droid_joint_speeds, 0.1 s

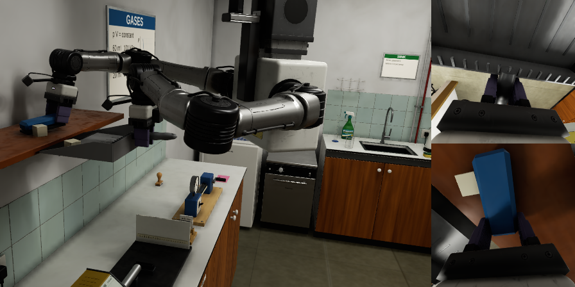R joints 100 28 -95 73 95 -79 16, 668 -156 589, 19 11 -98, 48 -88 0, 49. L joints 88 31 -79 114 93 -100 50, 446 89 569, 0 0 -100, -54 -84 0, 22. Torso joints 730. Base. Camera 657 1119 846, -37 -89 -25, -93 36 6

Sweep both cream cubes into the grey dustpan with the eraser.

[-0.05, -0.18, 0.11, -0.06, 0.07, -0.06, -0.59, 0.52, 0.01, 0.00, 0.00, 0.00, 0.01, 0.00, 0.00, 0.83, -0.004, 0.000, 0.000, 0.00]
